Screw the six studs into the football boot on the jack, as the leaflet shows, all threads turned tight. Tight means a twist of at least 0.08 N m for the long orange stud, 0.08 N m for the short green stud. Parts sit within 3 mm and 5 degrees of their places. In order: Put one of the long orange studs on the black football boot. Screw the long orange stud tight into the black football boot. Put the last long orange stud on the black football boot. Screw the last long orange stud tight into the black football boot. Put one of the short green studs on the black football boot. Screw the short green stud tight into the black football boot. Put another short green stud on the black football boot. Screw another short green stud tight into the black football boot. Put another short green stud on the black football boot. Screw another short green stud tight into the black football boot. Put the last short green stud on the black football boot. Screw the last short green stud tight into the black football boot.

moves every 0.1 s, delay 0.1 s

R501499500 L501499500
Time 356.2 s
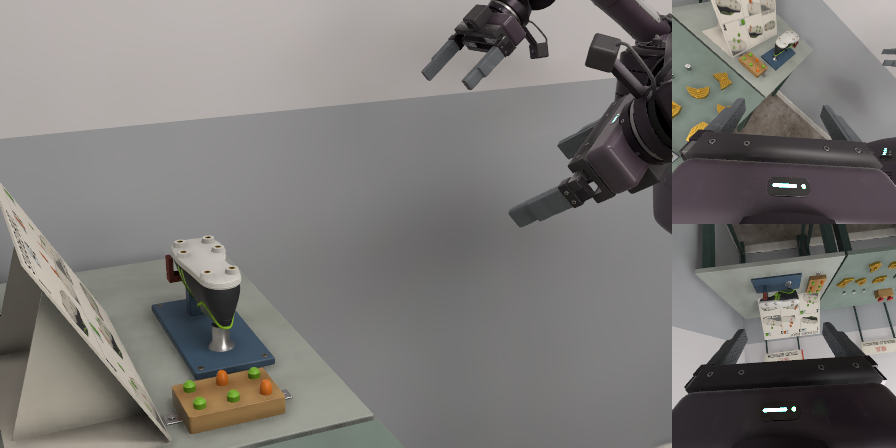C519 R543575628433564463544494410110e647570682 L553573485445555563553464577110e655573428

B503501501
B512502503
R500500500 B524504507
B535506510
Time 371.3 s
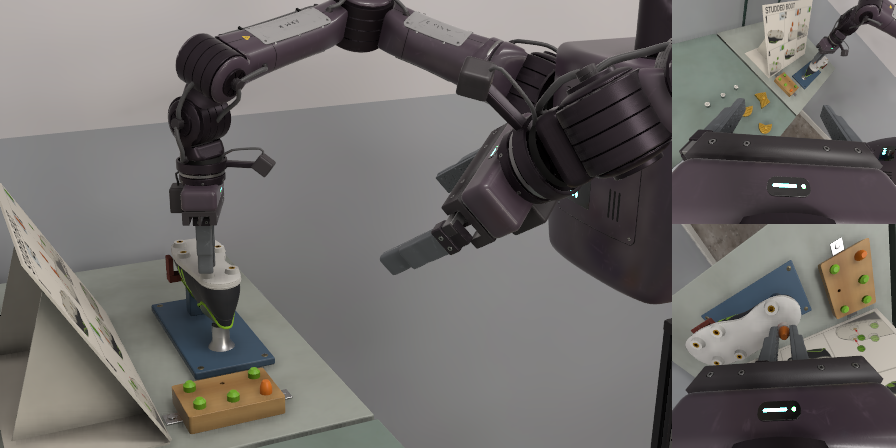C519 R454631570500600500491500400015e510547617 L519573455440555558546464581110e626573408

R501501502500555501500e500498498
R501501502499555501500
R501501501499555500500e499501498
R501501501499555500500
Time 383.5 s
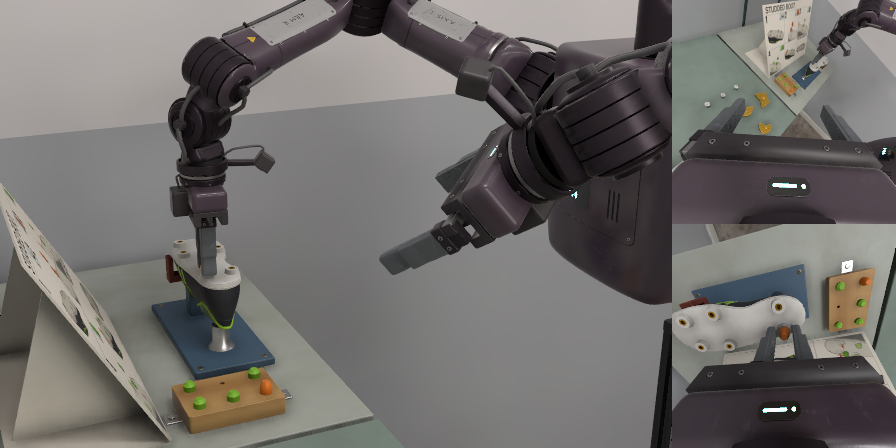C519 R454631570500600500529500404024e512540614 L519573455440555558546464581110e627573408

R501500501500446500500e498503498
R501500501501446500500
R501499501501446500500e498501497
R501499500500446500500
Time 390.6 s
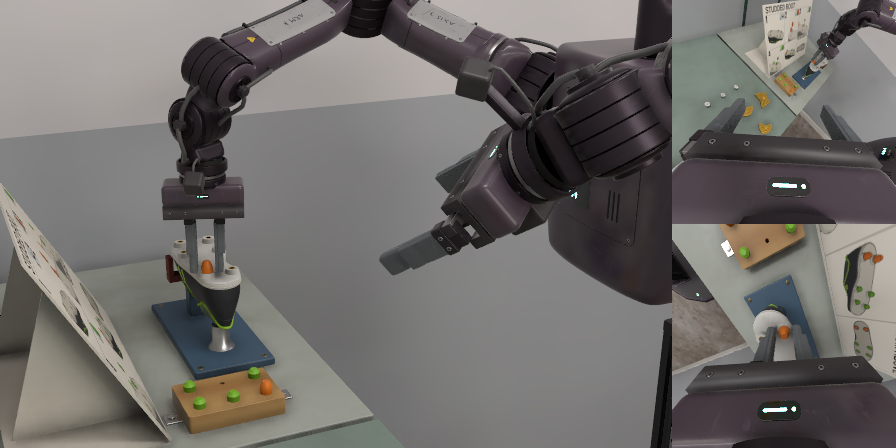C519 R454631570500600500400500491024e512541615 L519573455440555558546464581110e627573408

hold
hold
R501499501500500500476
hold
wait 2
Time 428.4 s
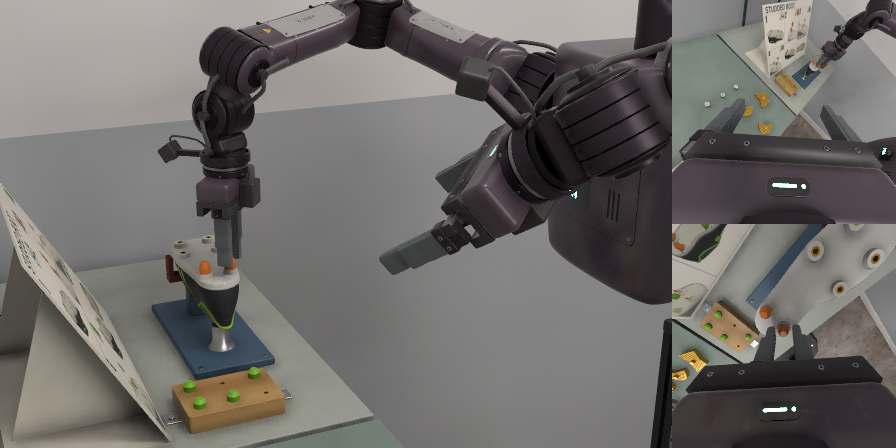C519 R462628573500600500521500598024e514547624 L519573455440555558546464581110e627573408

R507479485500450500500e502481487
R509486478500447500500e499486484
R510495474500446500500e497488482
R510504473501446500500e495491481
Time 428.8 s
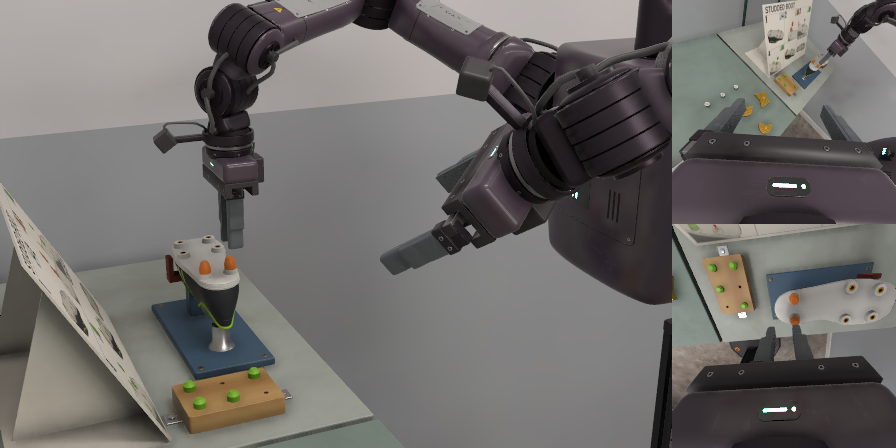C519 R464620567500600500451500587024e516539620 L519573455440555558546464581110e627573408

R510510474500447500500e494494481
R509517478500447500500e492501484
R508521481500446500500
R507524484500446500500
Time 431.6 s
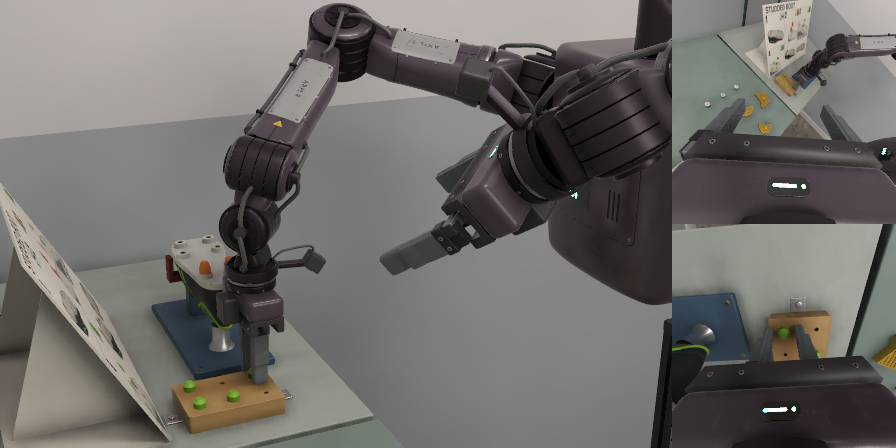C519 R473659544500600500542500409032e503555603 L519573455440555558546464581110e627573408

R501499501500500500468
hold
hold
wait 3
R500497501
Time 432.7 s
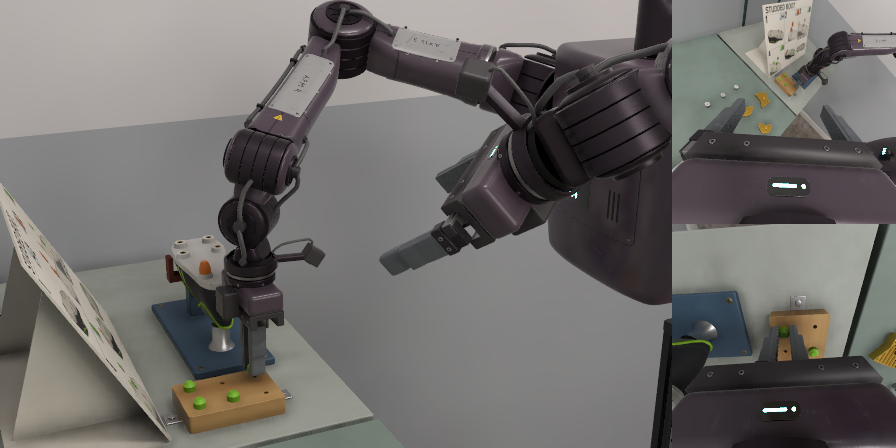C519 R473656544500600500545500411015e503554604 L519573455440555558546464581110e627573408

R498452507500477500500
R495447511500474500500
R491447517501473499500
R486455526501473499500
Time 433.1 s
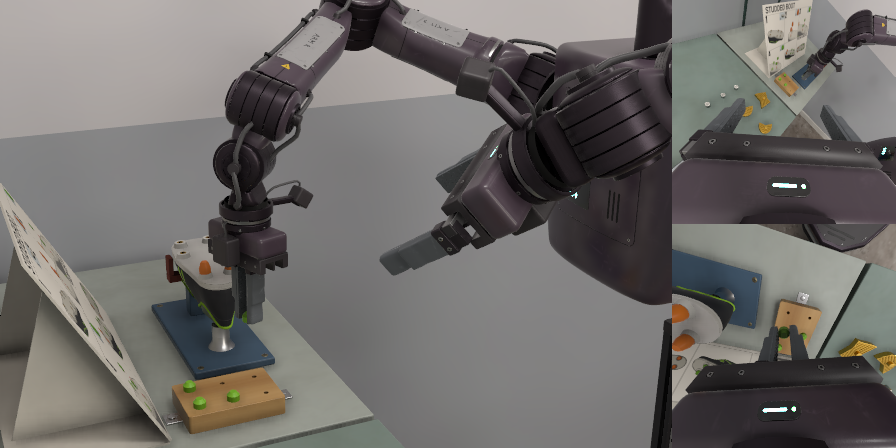C519 R471636546499600499572500431015e508543608 L519573455440555558546464581110e627573408

R479467535500472500500
R473480544500472500500e510488508
R471491548501473500500
R471497549501473500500
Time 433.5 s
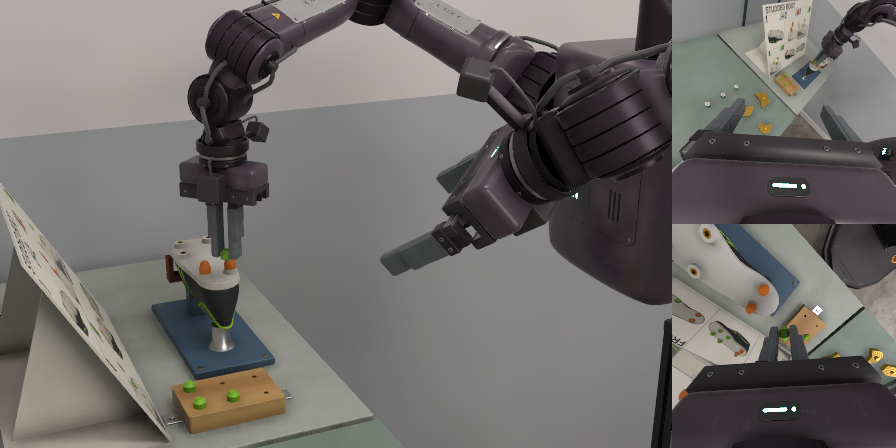C519 R462621561500600499594499467015e514536613 L519573455440555558546464581110e627573408

R471500549500472500500
R474501544500472500500
R479501536501472501500
R485502526501475501500
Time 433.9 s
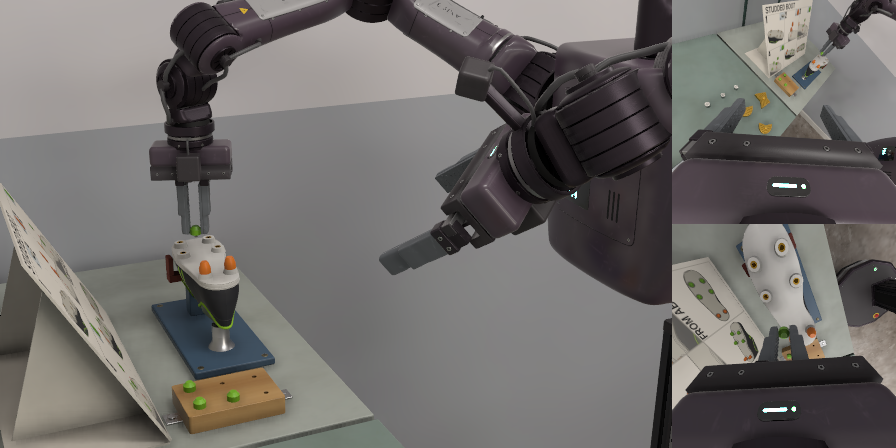C519 R448620582501600499600499508015e515536615 L519573455440555558546464581110e627573408

R491504517500480500500
R496506509500486500500
R499505503500492500500
R501502501
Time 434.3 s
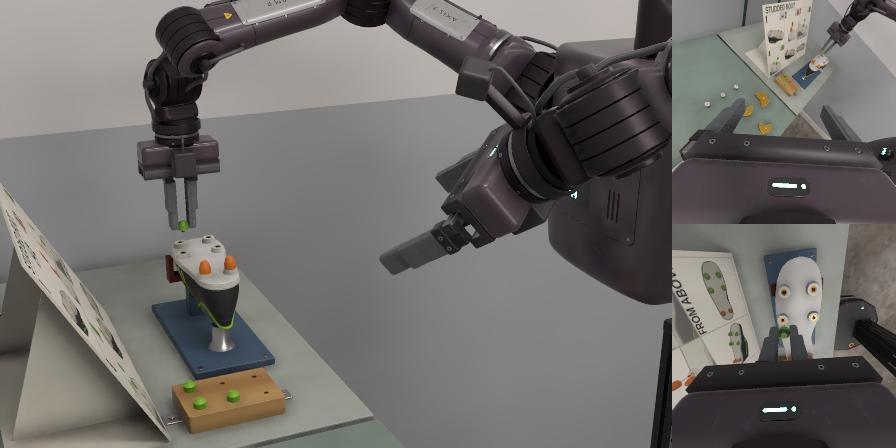C519 R443622590501600500593500537015e514537614 L519573455440555558546464581110e627573408

R502500500500499501500
hold
R501500501
R501500501
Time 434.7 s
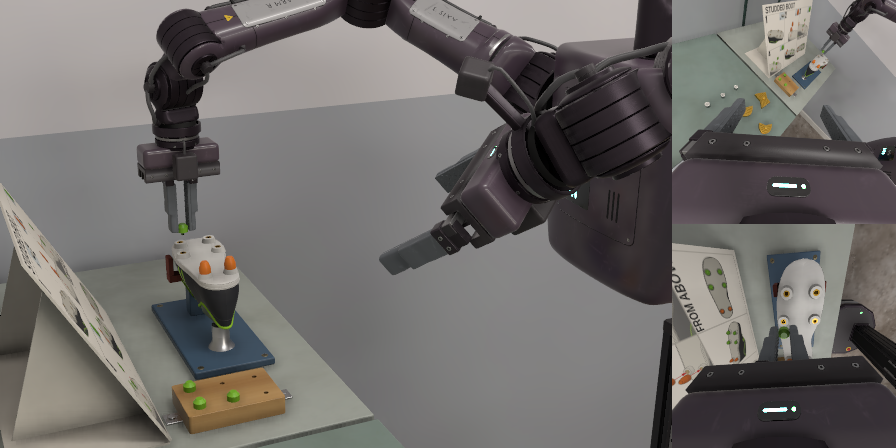C519 R443623590500600500591500542015e514537615 L519573455440555558546464581110e627573408

hold
hold
hold
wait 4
R501505500500499500500
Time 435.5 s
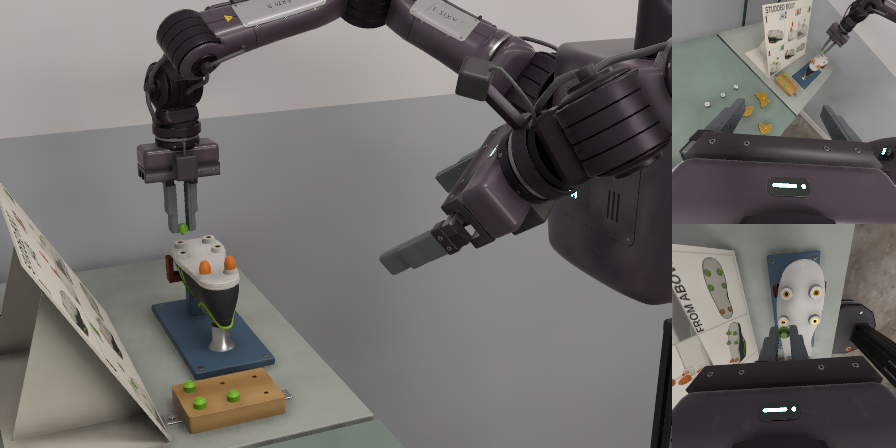C519 R443623590500600500591500542015e514538615 L519573455440555558546464581110e627573408

R500511500500498500500
R500513501500497500500
R501512501500497500500
R502509501500497500500
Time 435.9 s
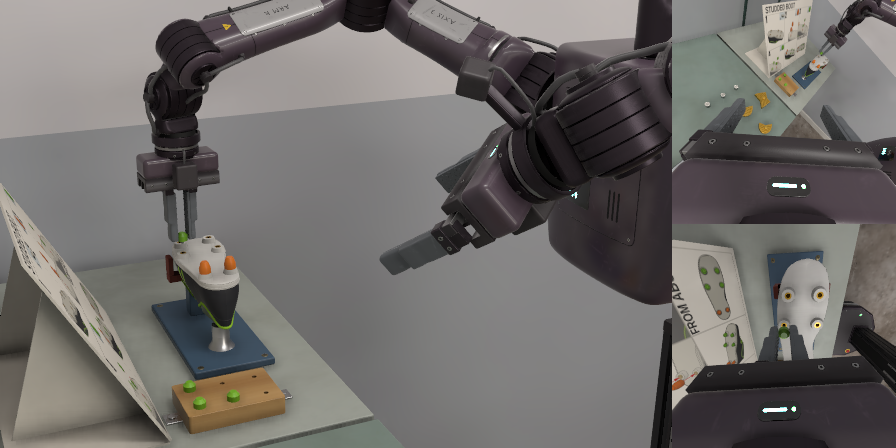C519 R442627590500600500590500544015e513539615 L519573455440555558546464581110e627573408

R502506500
R501504500500499500500
R501502500500499500500
R501501501
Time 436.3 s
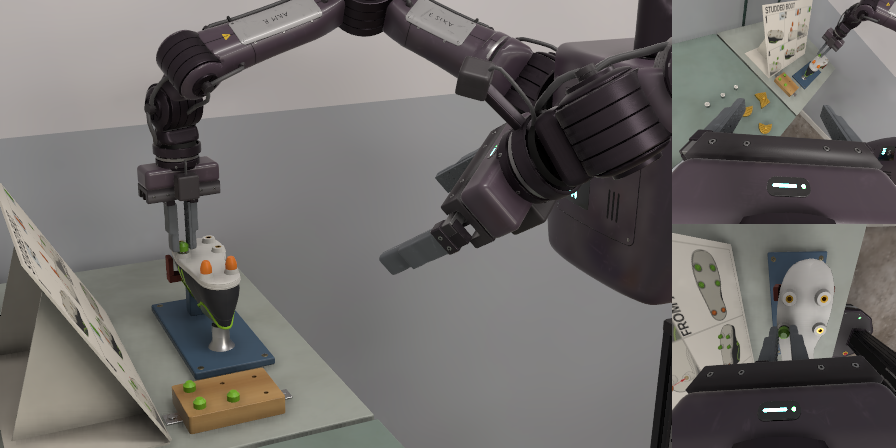C519 R443631590500600500588500547015e512541615 L519573455440555558546464581110e627573408

hold
hold
R501501501500523500500
R501501501500546500500
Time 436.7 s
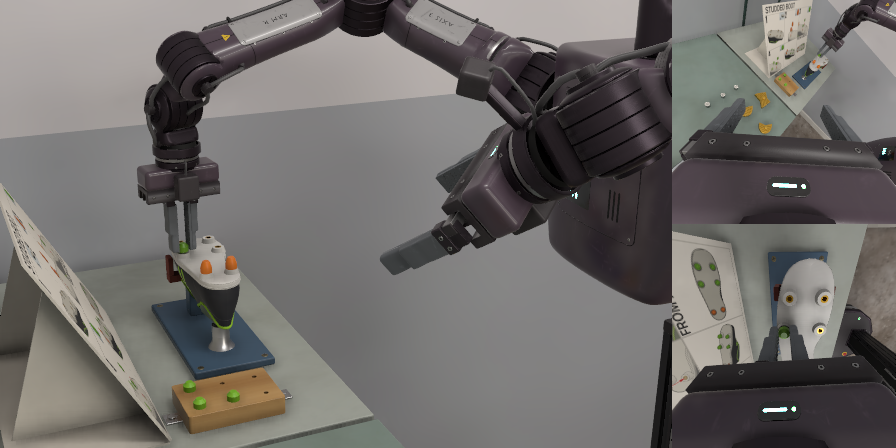C519 R443631590500600500590500543015e512541615 L519573455440555558546464581110e627573408

R501501501500554501500
R501500501500555501500
R501501501500555501500
R500501501500554501500
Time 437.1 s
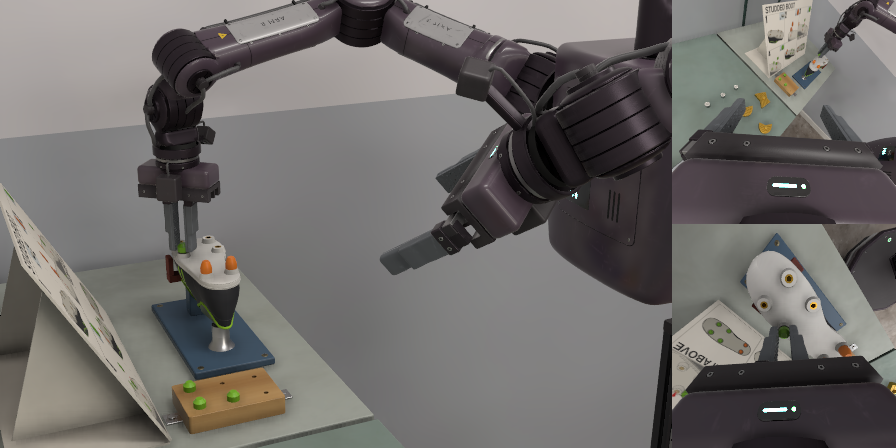C519 R443631590500600500593500463015e511545617 L519573455440555558546464581110e627573408

R500501501500554501500
R500500501500554501500
R501500501500554501500
R501500501500554501500e498504499
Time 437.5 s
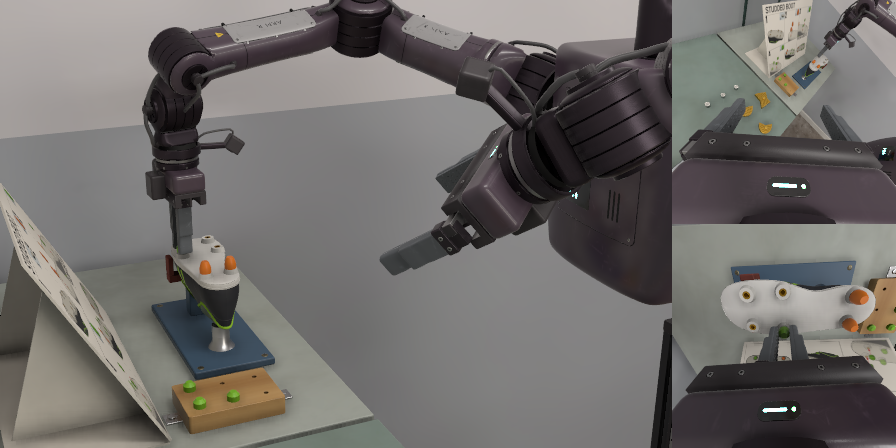C519 R443631590500600500544500410015e510549619 L519573455440555558546464581110e627573408

R501500501499554500500e498499496
R501500502499554500500
R501500502500554500500e498501496
R501500502500554500500
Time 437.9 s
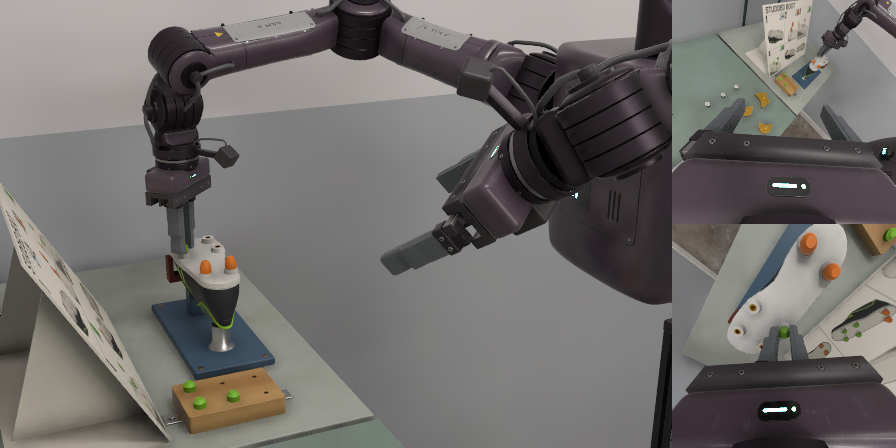C519 R443631590500600500454500411015e510550619 L519573455440555558546464581110e627573408

R501500502500554501500e499500498
R501500502500555501500
R500500502500554501500e498499496
R500500502500554500500e498498495
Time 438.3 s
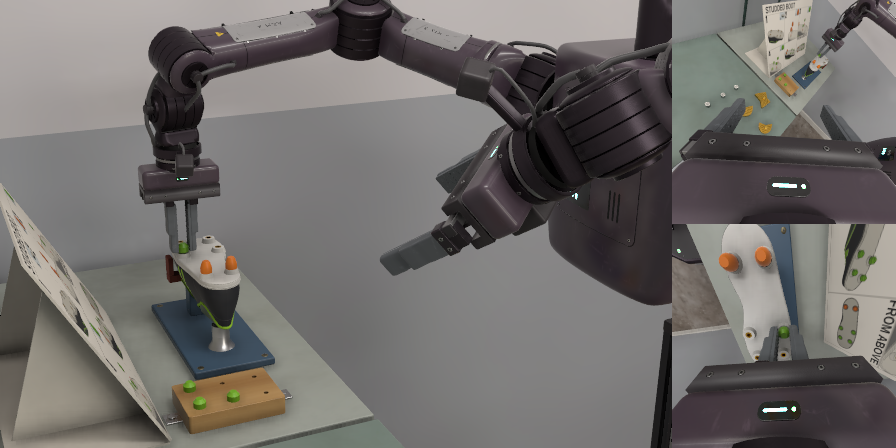C519 R443631590500600500403500475015e510551619 L519573455440555558546464581110e627573408

R500500502500554500500e498501496
R501500502500554501500e499500498
R501500502500554501500
R501500502500554500500e498500496
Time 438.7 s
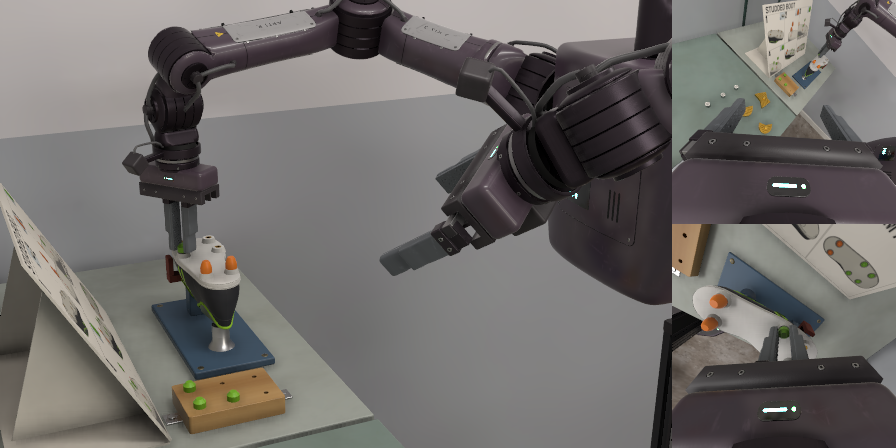C519 R443631590500600500416500555015e510550619 L519573455440555558546464581110e627573408

R501501501500554500500
R501500501500554500500e498500496
R501500501500554500500e499499496
R501500501500554501500
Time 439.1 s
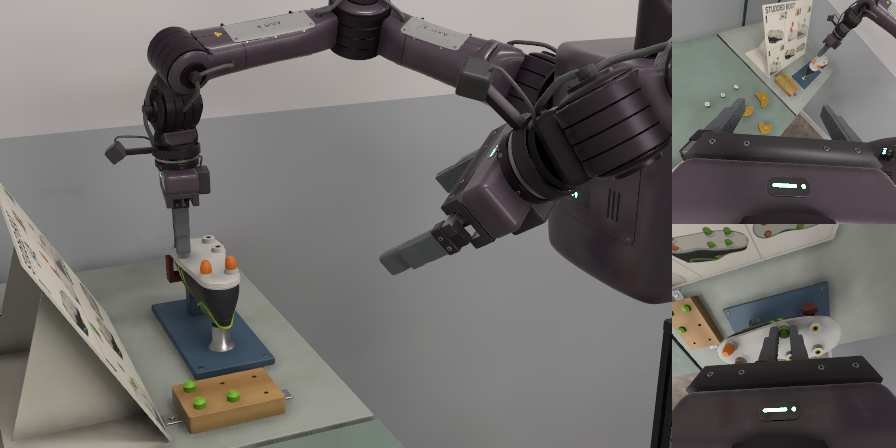C519 R443631590500600500485500599015e510550619 L519573455440555558546464581110e627573408

R501500501500554501500
R501500501499550500500e498506499
R501500501499531500500
hold
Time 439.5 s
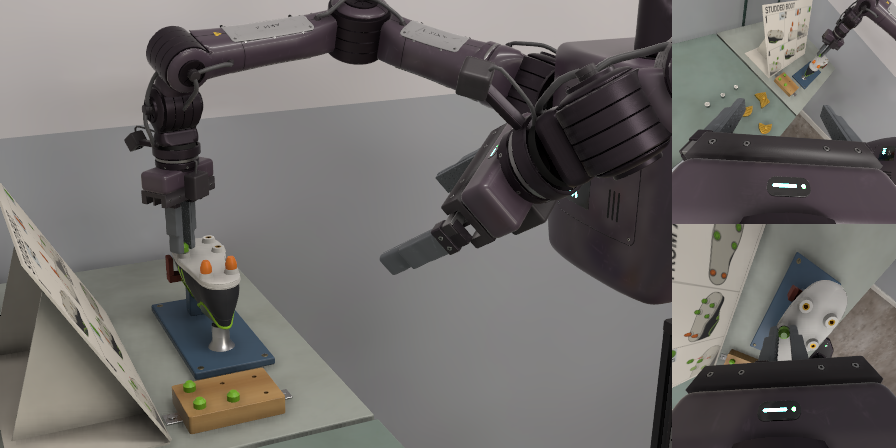C519 R443631590501600500557499582015e509552620 L519573455440555558546464581110e627573408

hold
hold
R501500501500500500510
R501500501500500500509
hold
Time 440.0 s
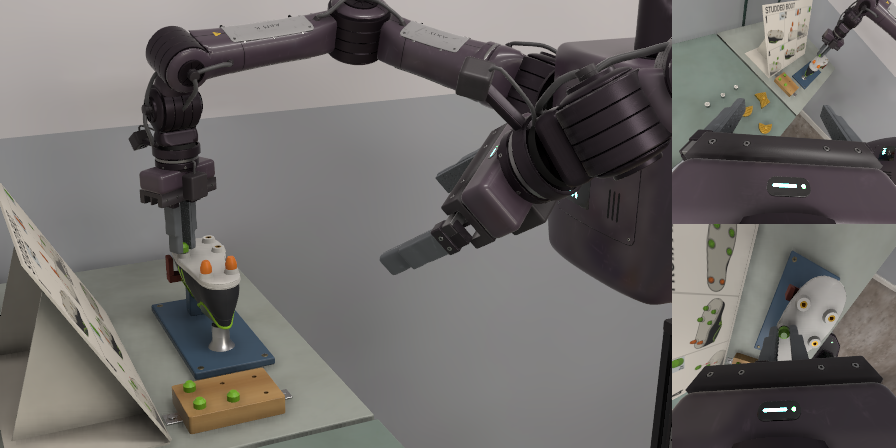C519 R443631590501600500560499580015e509552619 L519573455440555558546464581110e627573408

hold
hold
hold
R501499500500488501500
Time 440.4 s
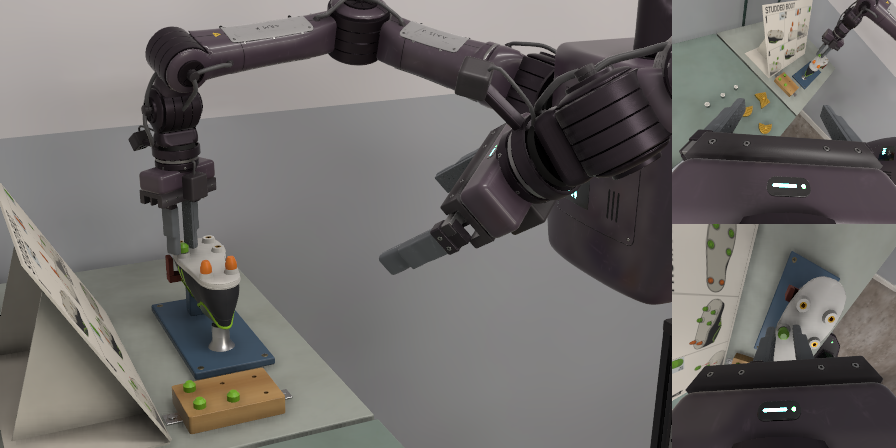C519 R443631590501600500560499580024e509553620 L519573455440555558546464581110e627573408

R501499500500466500500
R502499500500451500500e499493494
R501499500500446500500
R502499500500446500500
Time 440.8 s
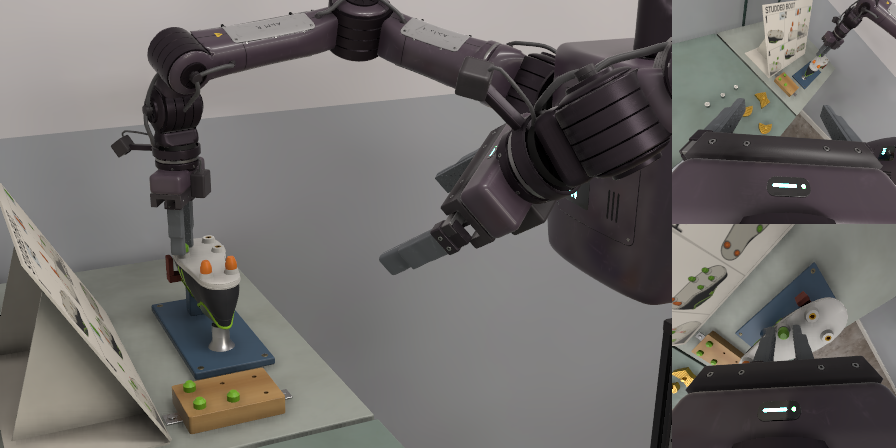C519 R443631590500600500519500598024e510551619 L519573455440555558546464581110e627573408

R501500500500446500500e499493494
R501500501500446500500
R501499500500446500500
R502499500500446500500e499492492
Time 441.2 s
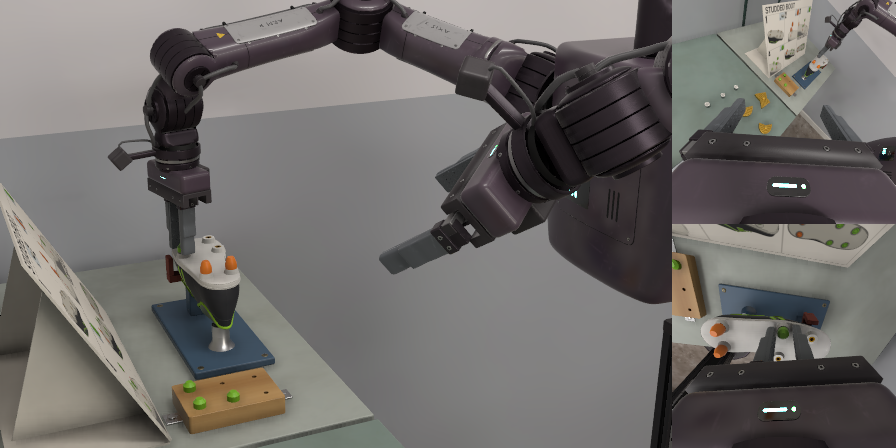C519 R443631590500600500432500573024e510548619 L519573455440555558546464581110e627573408

R501499500500446500500
R501499501500447500500
R502499501500446500500e498498495
R502499500500446500500e498502497
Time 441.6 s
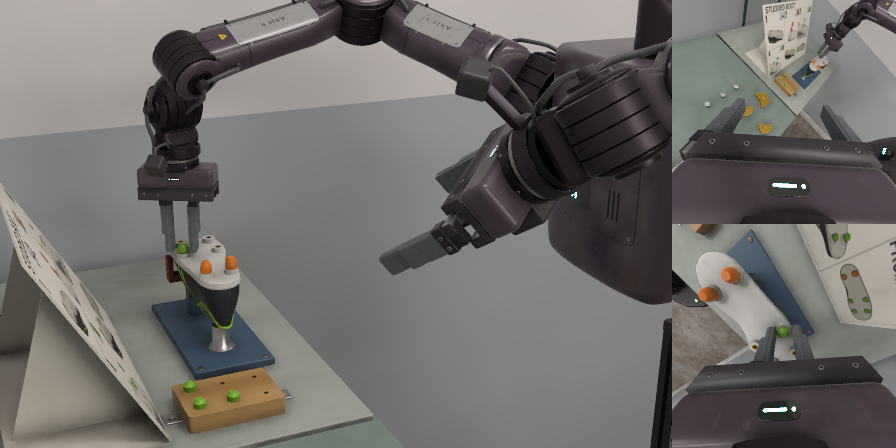C519 R443631590500600500400500499024e511544617 L519573455440555558546464581110e627573408

R501500501500446500500
R501500501500446500500e498500496
R501499500500447500500e498502497
R501499500500446500500
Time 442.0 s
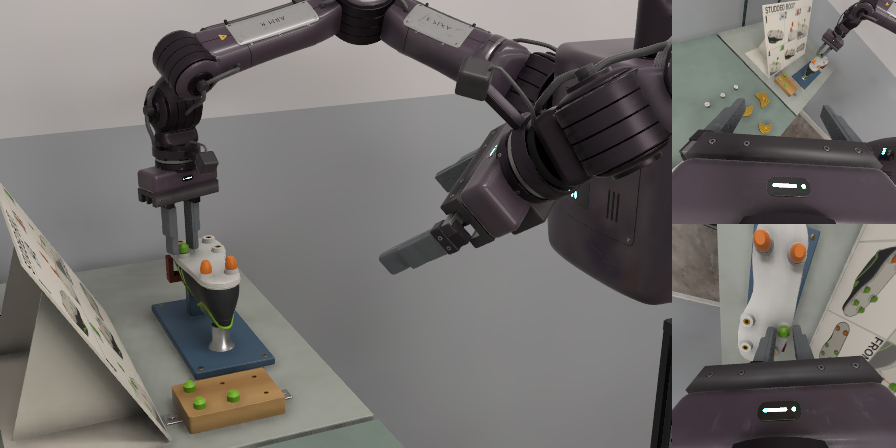C519 R443631590501600500434500425024e511544617 L519573455440555558546464581110e627573408

R501499501500446500500e498502498
R501499500500446500500
R502500501500446500500e498503498
R502499500500446500500
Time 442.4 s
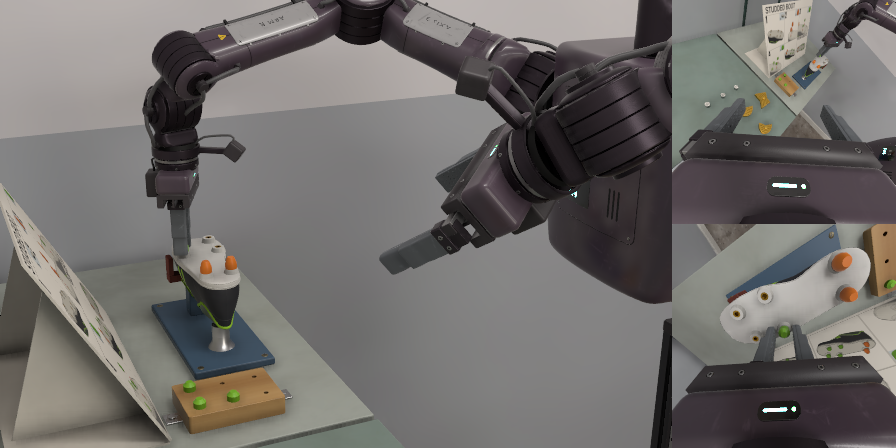C519 R443631590501600500512500401024e511544616 L519573455440555558546464581110e627573408

R501499501500446500500e498501497
R501499500500446500500
R502500501500446500500e498502498
R501499501500446500500e498504499
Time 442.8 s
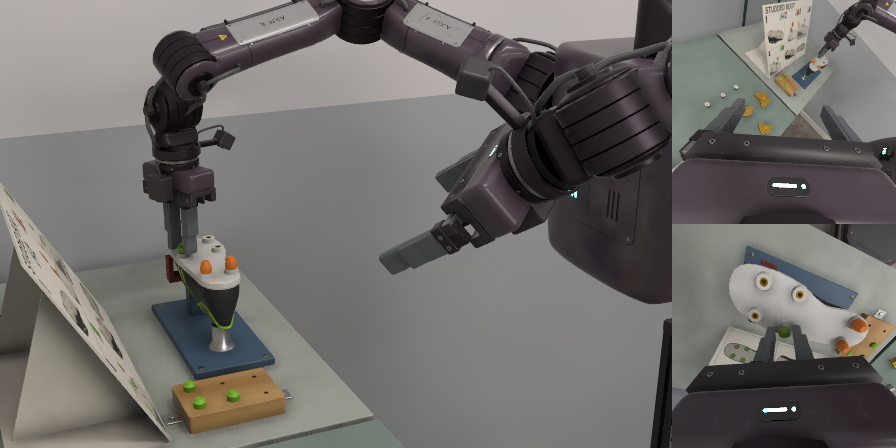C519 R443631590500600501582500442024e511544616 L519573455440555558546464581110e627573408

R501499501500447500500
R501499500500446500500
R502499500500446499500
R501499500500458499500
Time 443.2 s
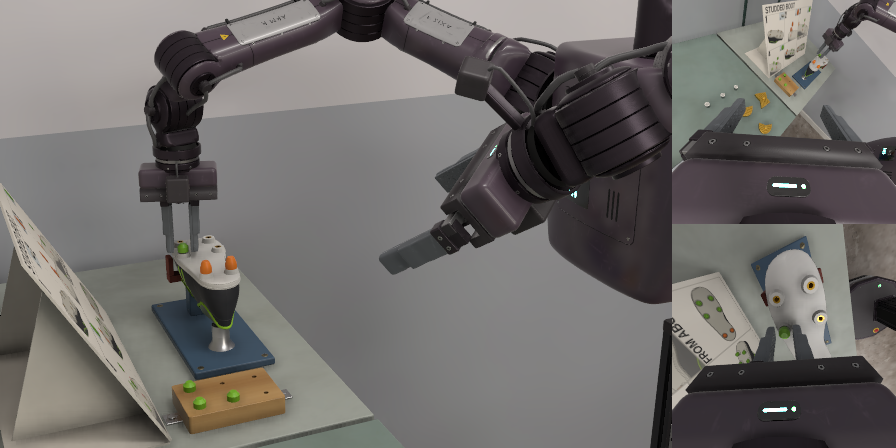C519 R443631590500600500598500522024e511543616 L519573455440555558546464581110e627573408

R501499501500481500500
hold
hold
hold
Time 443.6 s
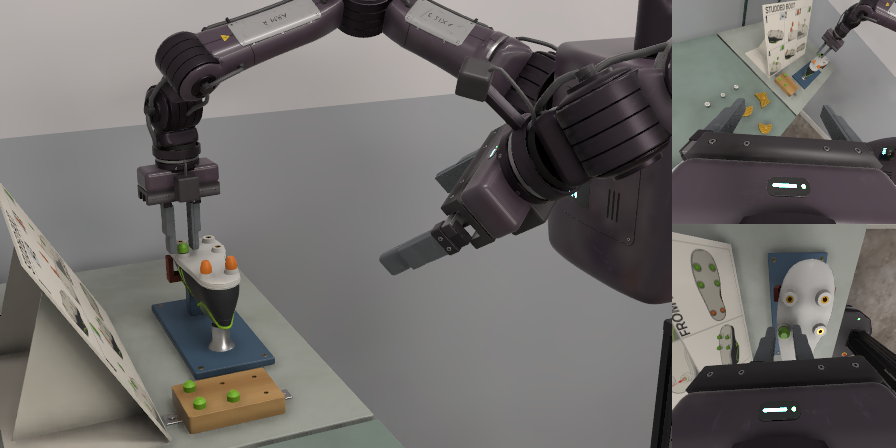C519 R443631590500600500588499547024e512541615 L519573455440555558546464581110e627573408

R501500500500500500476
hold
hold
hold
hold
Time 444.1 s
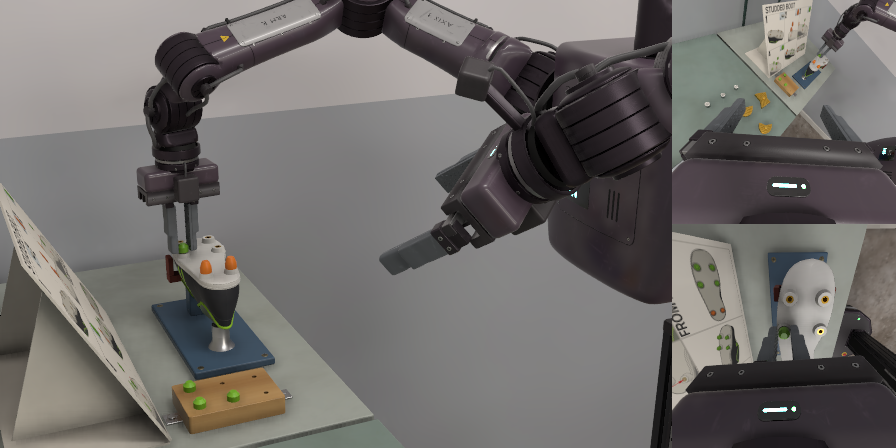C519 R443631590500600500588499547016e512541615 L519573455440555558546464581110e627573408

hold
R501499500500512500500
R501499500500535500500
R501499501500550501500
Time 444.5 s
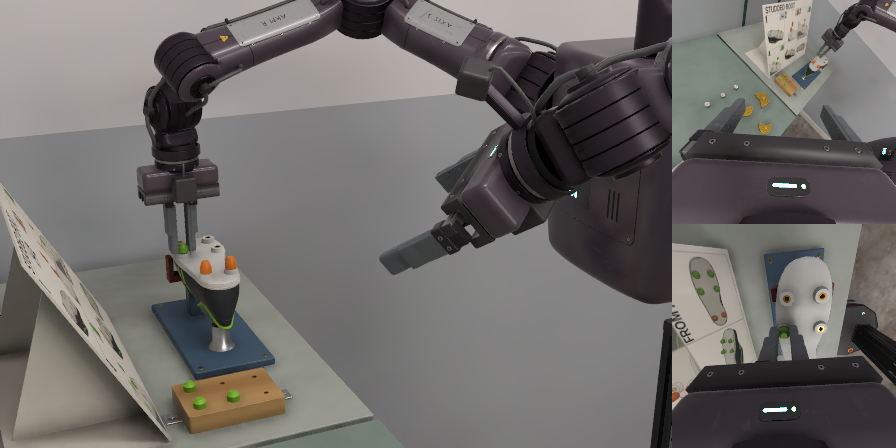C519 R443631590501600501594499533016e511541615 L519573455440555558546464581110e627573408

R501499501500553501500
R501499501499553501500
R501499501499554501500
R501499501500554501500
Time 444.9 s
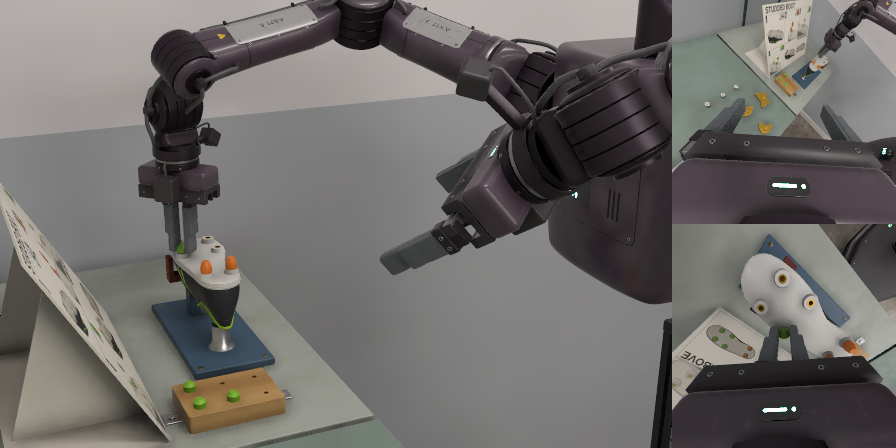C519 R443631590500600500589500454016e511546617 L519573455440555558546464581110e627573408

R501499501500554500500
R500499501500554500500
R500499501500554501500
R501499501500554501500e499500498
